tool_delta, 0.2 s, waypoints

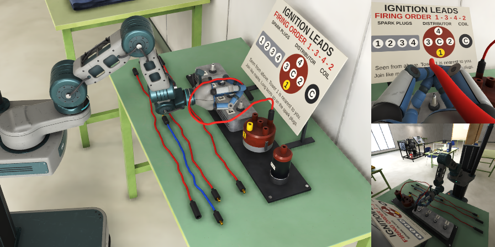R 185 1052 1394, 98 -6 19, 17 72 -67, 2, tips 0 -10 158, 15 0 160, 0 11 152, -11 0 153. Base. Camera 1204, 0 65 76, 100 0 0

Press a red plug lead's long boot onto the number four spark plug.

R508491502500500500499t500508496i485500493m500504502r498500501 B500500500
